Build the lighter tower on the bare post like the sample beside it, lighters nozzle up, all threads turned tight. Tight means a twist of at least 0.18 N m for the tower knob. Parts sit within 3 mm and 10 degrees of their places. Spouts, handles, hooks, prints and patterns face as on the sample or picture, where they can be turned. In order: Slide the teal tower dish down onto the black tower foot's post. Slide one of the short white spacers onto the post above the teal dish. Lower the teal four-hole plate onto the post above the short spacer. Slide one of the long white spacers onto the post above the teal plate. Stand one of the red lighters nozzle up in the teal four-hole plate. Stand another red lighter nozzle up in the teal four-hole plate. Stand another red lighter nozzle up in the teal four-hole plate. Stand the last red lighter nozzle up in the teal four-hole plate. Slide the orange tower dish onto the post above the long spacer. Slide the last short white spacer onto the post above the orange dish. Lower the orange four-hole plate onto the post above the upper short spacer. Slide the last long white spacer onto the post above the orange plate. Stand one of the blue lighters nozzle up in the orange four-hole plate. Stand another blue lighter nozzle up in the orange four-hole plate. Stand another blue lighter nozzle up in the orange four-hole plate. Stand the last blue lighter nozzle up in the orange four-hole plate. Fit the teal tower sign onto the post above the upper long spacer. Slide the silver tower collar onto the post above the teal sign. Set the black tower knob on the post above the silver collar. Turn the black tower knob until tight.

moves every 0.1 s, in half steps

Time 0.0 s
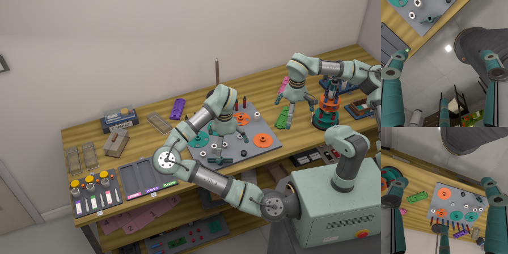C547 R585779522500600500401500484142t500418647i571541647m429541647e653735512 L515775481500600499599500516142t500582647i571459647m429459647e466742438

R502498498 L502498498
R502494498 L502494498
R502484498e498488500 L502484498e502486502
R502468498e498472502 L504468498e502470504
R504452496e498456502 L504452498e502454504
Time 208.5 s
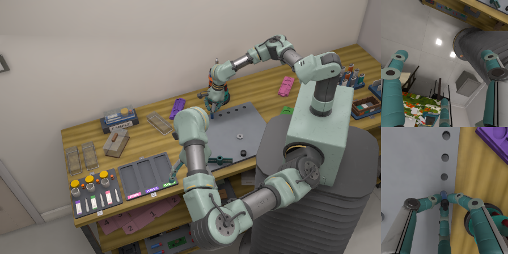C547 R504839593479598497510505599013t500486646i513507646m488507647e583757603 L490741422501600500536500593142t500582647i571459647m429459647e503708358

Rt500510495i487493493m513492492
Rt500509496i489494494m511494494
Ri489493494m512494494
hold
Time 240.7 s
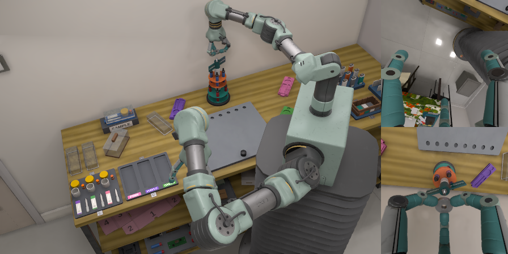C547 R513781634500600499400500510026t500478631i518510631m482510632e575734602 L490741422501600500536500593142t500582647i571459647m429459647e503708358

hold
hold
R500514496i483487486
R500530496
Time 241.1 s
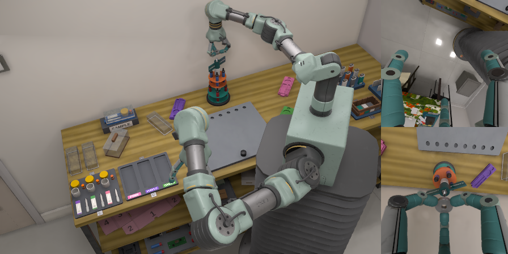C547 R513783634500600499401500510026t500478632i518509631m482510632e576735602 L491741422501600500536500593142t500582647i571459647m429459647e503708358

R500538496
R500532498
R502524498
R502516498
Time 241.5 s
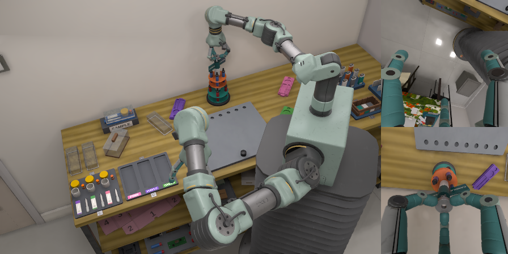C547 R513789634500600499401500510026t500478632i519508631m482510632e576738603 L490741422501600500536500593142t500582647i571459647m429459647e503708358

R502510496502500500500
R502508496
Ri482489486m518487485
hold
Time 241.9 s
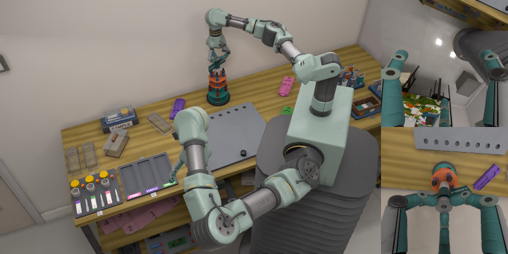C547 R513791634500600500401500510026t500478632i519508631m482510632e577739603 L491741422501600500536500593142t500582647i571459647m429459647e503708358

hold
R502504498
R502510498
R502516498
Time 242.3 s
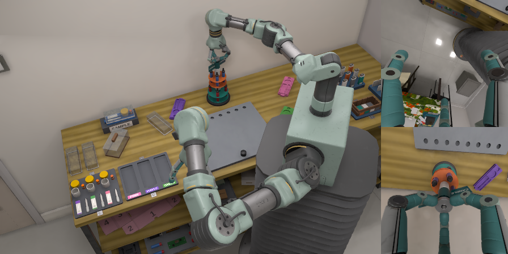C547 R513792634500600500401500510026t500478632i519508631m482510632e577740603 L490741422501600500536500593142t500582647i571459647m429459647e503708358

R502514496
R502508496
hold
R502498498
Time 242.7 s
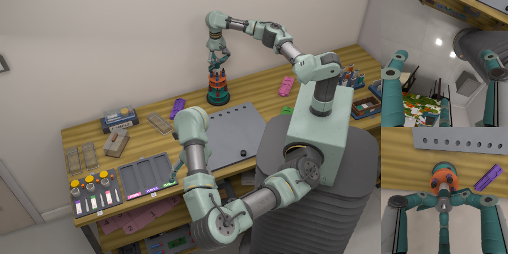C547 R513794634500600500401500510026t500478632i519508631m482510632e577741603 L491741422501600500536500593142t500582647i571459647m429459647e503708358

hold
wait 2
Rt500508496i490494494m510493494
Rt500500501i499500500m501500500
Rt500498500i501501500m499501500
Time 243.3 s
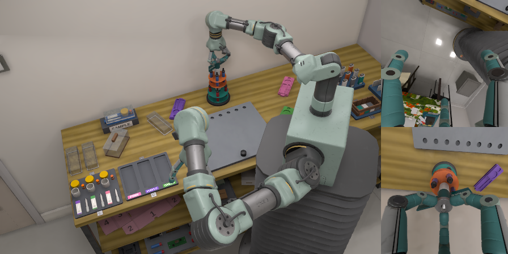C547 R513794634500600500401500510028t500477632i519509632m481510632e577741603 L490741422501600500536500593142t500582647i571459647m429459647e503708358

Rt500497500i502501500m498501500
Rt500496500i503501500m497501500
Rt500492501i507504500m493504500
Rt500495500i506505500
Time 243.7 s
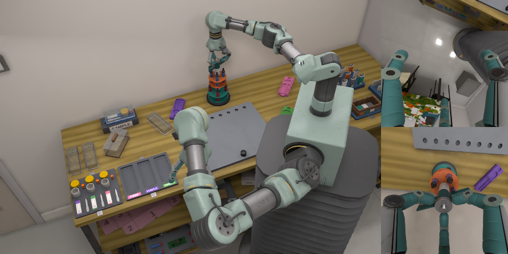C547 R513794634500600500401500510039t500470633i524511632m476513632e577741603 L490741422501600500536500593142t500582647i571459647m429459647e503708358

hold
Ri502503501
hold
R502486498
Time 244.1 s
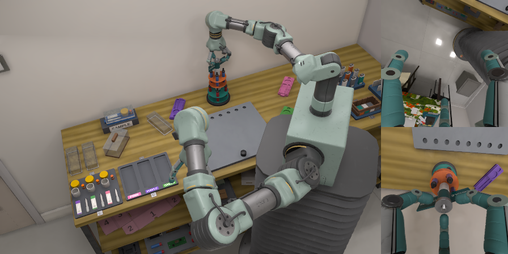C547 R513794634500600500401500510045t500469632i527515632m473515632e577741603 L491741422501600500536500593142t500582647i571459647m429459647e503708358

R502472498
R502452498
R502438496
R502436496
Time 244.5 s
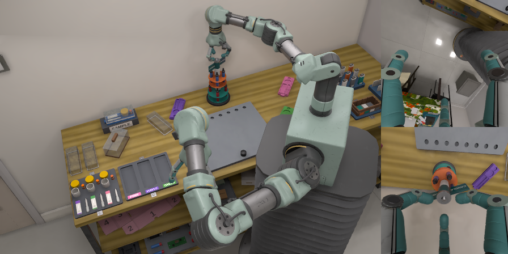C547 R513786634500600500400500510045t500469632i527515633m473515632e577738603 L490741422501600500536500593142t500582647i571459647m429459647e503708358

R502446496
R502464498
hold
hold
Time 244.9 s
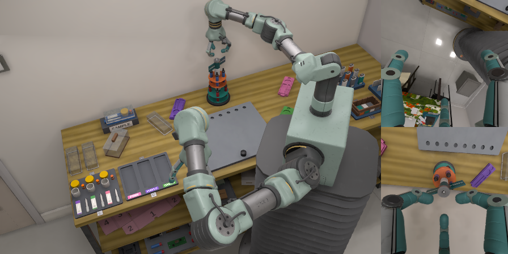C547 R513780634500600500401500510045t500469632i527515633m473515632e576734602 L490741422501600500536500593142t500582647i571459647m429459647e503708358

hold
Rt500500501m500501501
Rt500494506i505503505m495504506
Rt500483512i519511514m481511514
Rt500465514i530517514m471517514
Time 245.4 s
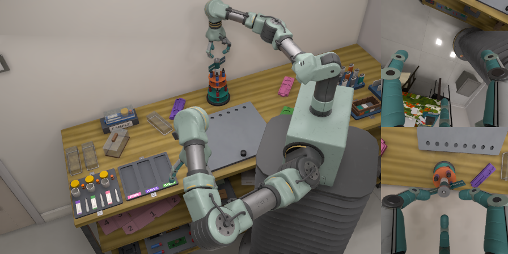C547 R513781634500600500401500510071t500458642i538522643m462522643e576734602 L491741422501600500536500593142t500582647i571459647m429459647e503708358

Rt500460508i534520508m466519508
Rt500468502
Rt500482498i516509498m484509498
hold
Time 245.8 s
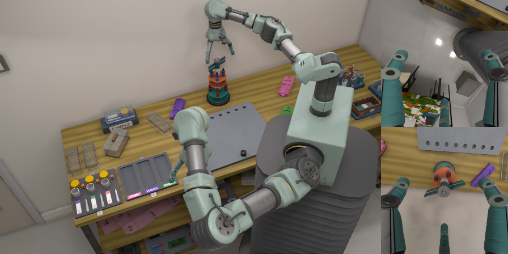C547 R513781634500600500401500510142t500419647i569539647m431539647e576734602 L490741422501600500536500593142t500582647i571459647m429459647e503708358

hold
Ri501501500
hold
R501496488500498500500t500510500i493497500m506497500
